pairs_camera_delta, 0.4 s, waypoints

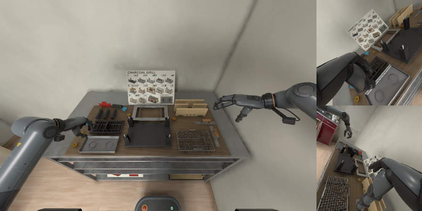R 334 37 514, -26 57 78, -82 -55 13, 96, tips 17 -13 122, 29 106 123, 6 107 125, -18 107 121. L -380 143 570, 7 70 71, -30 69 -66, 22, tips 17 -26 123, 25 -64 125, 6 -65 125, -13 -40 67. Base. Head 0 45. Camera 693, 0 -71 -71

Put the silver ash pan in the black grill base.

R: position x=+0 y=+0 z=+0 thumb thumb_x=+0 thumb_y=+0 thumb_z=+0 | L: position x=+4 y=+83 z=+40 rotation rx=+2.8 ry=-11.7 rz=-8.4 grip=-8 thumb thumb_x=+0 thumb_y=-8 thumb_z=-1 index index_x=+0 index_y=+4 index_z=-1 middle middle_x=+0 middle_y=+4 middle_z=-1 ring ring_x=+0 ring_y=+0 ring_z=-1 | base forward=+0 left=+0 turn_left=+0.0 | head pan=+0.0 tilt=+0.1
